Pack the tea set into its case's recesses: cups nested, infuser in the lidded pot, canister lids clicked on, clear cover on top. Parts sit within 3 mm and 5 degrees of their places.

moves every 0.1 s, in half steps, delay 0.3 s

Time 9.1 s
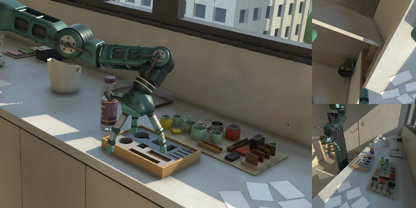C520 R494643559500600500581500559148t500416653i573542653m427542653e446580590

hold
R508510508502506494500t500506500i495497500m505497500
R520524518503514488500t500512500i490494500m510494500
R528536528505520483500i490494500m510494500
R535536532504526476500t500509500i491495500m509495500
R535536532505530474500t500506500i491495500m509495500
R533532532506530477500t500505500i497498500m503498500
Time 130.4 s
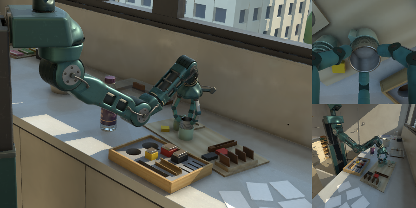C520 R543675687500600500458500409046t500470652i527516652m472516653e492649634

R499512498
R500510500
R500510500
R500512500
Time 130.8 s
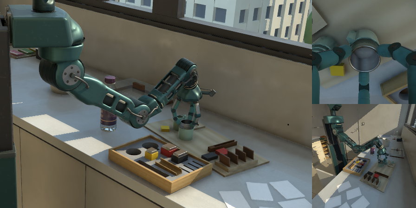C520 R543677687500600500458500409046t500470652i527516652m472516653e491651633

R500510500
hold
hold
R500502500t500506498i492496497m508496497
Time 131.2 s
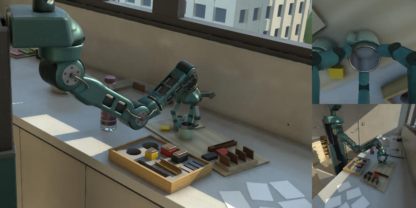C520 R543679687500600500458500409046t500470652i527516652m472516653e491651633

R500500500t500501500i499500500m501500500
R500498500t500499500i501500500m499500500
R500494500t500498500i501501500m499501500
R501476507503500500500t500498500i502501500m499501500
R501460520506500498500t500497500i502501500m498501500
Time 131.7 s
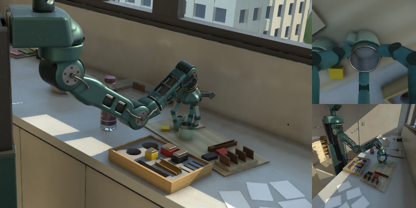C520 R543679687500600500458500409048t500469653i528516652m471517653e490651633

R501464551515500493500t500496500i503502500m497502500
R500480580521498491500t500496500i502501500m498501500
R500490595524498488500
R501494600527500486500
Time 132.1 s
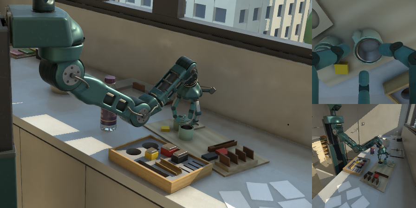C520 R543673692502600505458505409054t500466653i531518652m469518653e491649635

R501502600528500487500
R502506597528500487500
R504508590525502487500
R502510581524502488500
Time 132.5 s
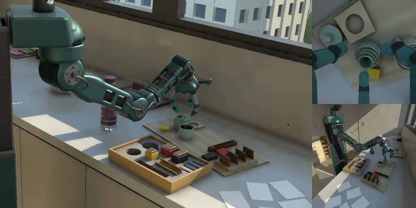C520 R544672713510597523460525412057t500463653i532518652m468518653e488646640

R501508564521502491500
R503506544515502493500
R501502523
hold
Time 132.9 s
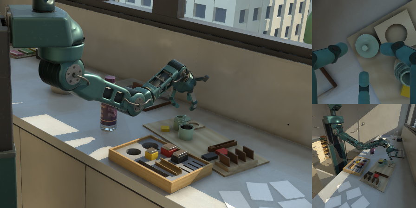C520 R544674730518591538461542418057t500463653i532518652m468518653e486644645

hold
hold
hold
R503528500t500504499i498499500m503498499
R503552500t500509499i493496500m508495499
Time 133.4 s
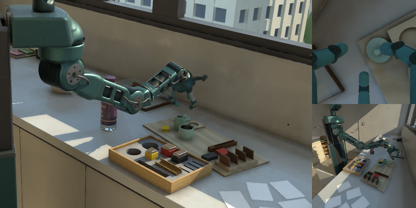C520 R544674733520589541462545419057t500463653i532518652m468518653e485643646

R502560499t500513500i490494500m511494500
R500548500t500511500i490494500m510494500
R500534500t500502499i497498499m503498499
R500520500t500506498i492495497m508495497
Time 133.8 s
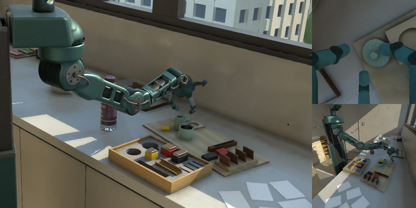C520 R545681733519589540462545419048t500469652i528516652m472516652e485644645

R500508500t500502500i497498500m502499500
Rt500504500i496498499m504498499
Rt500505498i493496497m507496497
Rt500510496i488493494m512493494
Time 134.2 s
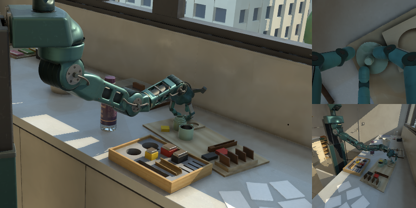C520 R545687733520589541462545419026t500478651i519511651m482510651e485645645

Rt500506498i493496497m507496497
Rt500499503i506504504m494504504
Rt500497504i507504504m493504504
Rt500499503
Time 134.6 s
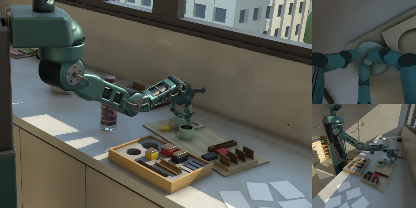C520 R545687733520589541462545419014t500485649i513508649m487507649e485645645

Rt500503501
Rt500501500i499499500m502499500
Rt500505497i493496497m507496497
Rt500508495i487493494m513493494
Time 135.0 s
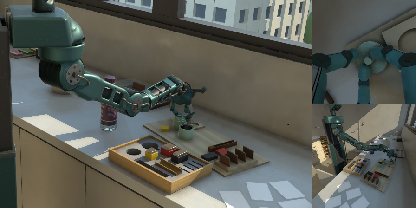C520 R545687733520589541462545419023t500484653i519511652m482511652e485645645

R500502500t500510495i486492493m514492493
Ri490494495m510494495
Rt500503499
hold
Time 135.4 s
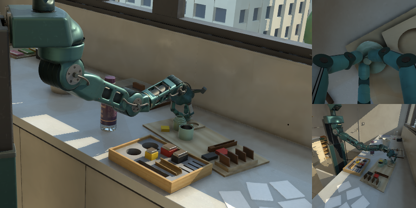C520 R545687733520589540462545419009t500492648i513507650m488507650e484645645

hold
hold
R500474497500498500500
R500446490500496500500
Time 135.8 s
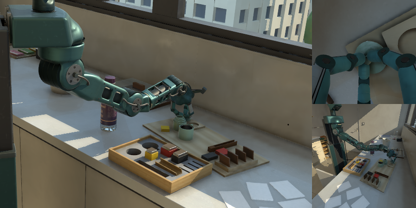C520 R545687733520589541462545419007t500493648i513507650m488507650e484645645

R499428464500488500500
R497428436498478501500
R498440412497470500500
R497458399497466500500
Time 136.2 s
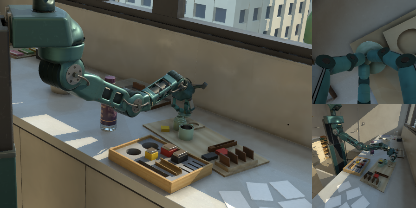C520 R544678730518589541465545418007t500493648i513507650m488507650e485646643

R498480390498462501500
R497494389500462503500
R496506394500464503500
R497514404501468502500
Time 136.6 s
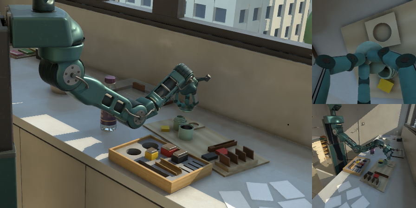C520 R544669710509590543485544412007t500493648i513507650m488507650e490653632

R499518426501476502500
R498518447501484502500i490495495
R498510473500490503500i490495495
R498504491498496501500i490495495m510496495
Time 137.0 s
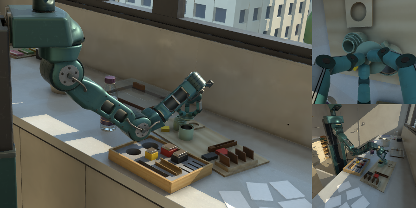C520 R543671691499589545504545411007t500493648i513507650m488507650e493658620

Rt500501500i490496495m510496495
Ri490496495m510496495
R500500500i490496495m510496495
R502504499t500501499i490496495m510496495
